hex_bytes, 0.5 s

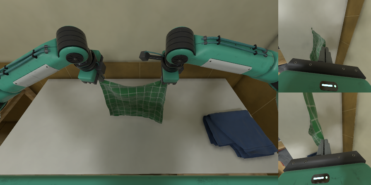R 104 351 383, -1 92 40, 0 -40 92, 2. L -161 350 386, 6 91 40, 14 -41 90, 1. Base. Head 0 49. Camera 1546, 0 75 66, 100 0 0

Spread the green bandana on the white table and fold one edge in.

7CE5C17588257F17FEF9B7915D074A8217A88AAF92800800800800800
